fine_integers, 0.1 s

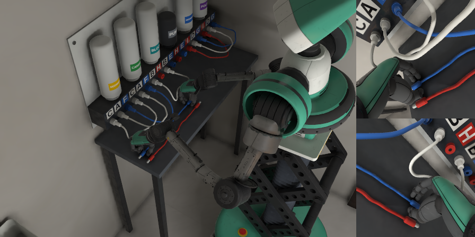R 483 -14 15, 2 -11 -99, 100 1 2, 23, tips 15 28 124, 24 66 125, 6 66 125, -10 40 66, -21 40 59. L 482 315 15, 1 10 -100, -100 -1 -2, 23, tips 15 -28 124, 24 -65 125, 6 -66 125, -10 -40 66, -21 -39 60. Base. Camera -204 1028 1241, 40 -56 -73, -83 -55 -3
48282,-1399,1542,21505,21612,-925,2292,1517,2792,12416,2376,6560,12529,647,6607,12526,-955,4002,6561,-2145,3951,5926,48222,31505,1535,-21799,21473,903,2305,1520,-2753,12425,2383,-6486,12528,563,-6630,12493,-985,-3994,6600,-2150,-3943,5961,0,0,0

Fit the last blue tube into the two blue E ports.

48284,-1412,1445,21499,21624,-943,2155,1529,2993,12416,2379,6321,12532,646,6381,12528,-958,3994,6559,-2117,3953,5892,48238,31514,1384,-21818,21490,948,2168,1526,-3014,12424,2388,-6281,12542,601,-6468,12489,-988,-3986,6596,-2103,-3952,5901,-3,13,2
